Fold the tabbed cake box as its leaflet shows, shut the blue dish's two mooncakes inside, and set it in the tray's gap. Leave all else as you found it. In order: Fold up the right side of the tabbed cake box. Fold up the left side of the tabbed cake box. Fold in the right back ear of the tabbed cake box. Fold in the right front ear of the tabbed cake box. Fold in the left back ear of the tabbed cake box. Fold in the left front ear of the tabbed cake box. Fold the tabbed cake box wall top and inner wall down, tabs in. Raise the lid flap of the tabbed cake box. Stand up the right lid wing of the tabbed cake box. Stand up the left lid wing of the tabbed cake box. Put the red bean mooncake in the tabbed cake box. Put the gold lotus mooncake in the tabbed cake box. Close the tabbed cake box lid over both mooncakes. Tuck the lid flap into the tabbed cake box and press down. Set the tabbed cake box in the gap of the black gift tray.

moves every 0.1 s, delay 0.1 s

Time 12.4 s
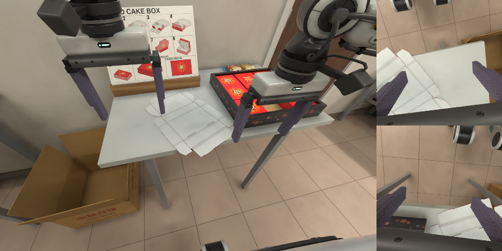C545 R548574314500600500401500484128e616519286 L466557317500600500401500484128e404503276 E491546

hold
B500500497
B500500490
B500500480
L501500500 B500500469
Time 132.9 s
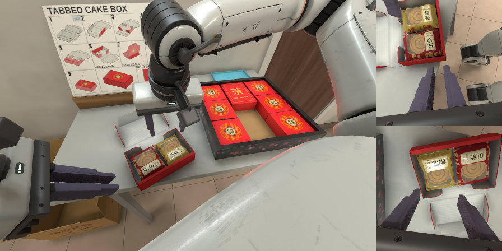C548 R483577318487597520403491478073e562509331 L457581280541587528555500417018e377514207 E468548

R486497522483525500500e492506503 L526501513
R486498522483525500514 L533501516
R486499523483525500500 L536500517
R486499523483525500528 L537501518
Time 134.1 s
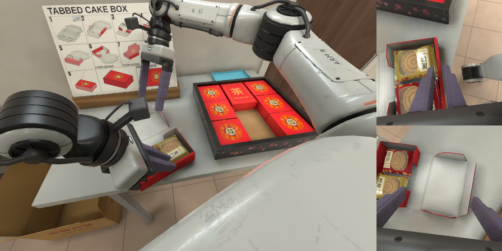C548 R465576347473586457443522579128e545523335 L487587295542587527555500416018e395507242 E468548

R497515505500501501500
R499512503
R500507501
R500502500
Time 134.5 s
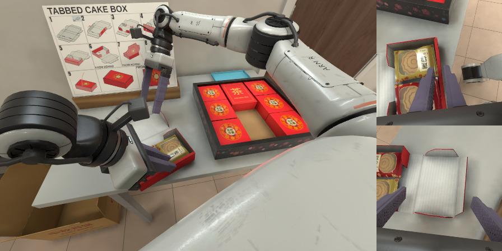C548 R463583350471585456447524581128e544527335 L487587295542587527555500416018e395507242 E468548

hold
hold
hold
R502511501 L502505502
R503522501501501500500 L504511504500501500500
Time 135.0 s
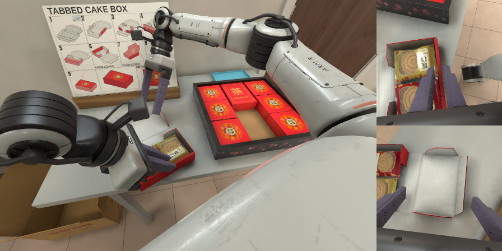C548 R463584350471585456447524581128e544527335 L487587295542587527555500416018e395507242 E468548

R504526499503501502500 L505513505
R504524496506500504500 L505511504
R505520493508500505500 L503507502
R506515490507500505500 L501503501
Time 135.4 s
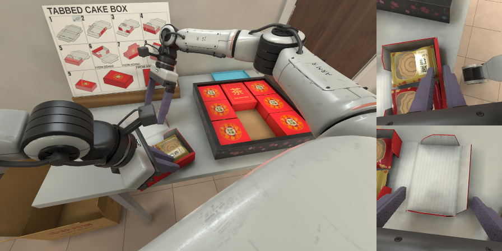C548 R465595349467586462447516583128e550531336 L489592297542587527554500416018e397510245 E468548

R506508490505500503500e521497499 L499501502
R505504492503500502500 L498501503
R503502495
R502501498 L499500501
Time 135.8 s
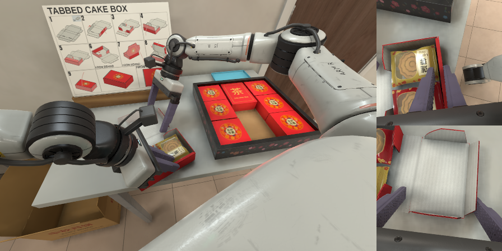C548 R467598345462587469446507584128e560531336 L489592297542587527554500416018e397510246 E468548

R501501499 L497499497
L495497494
L497498495
L499499498
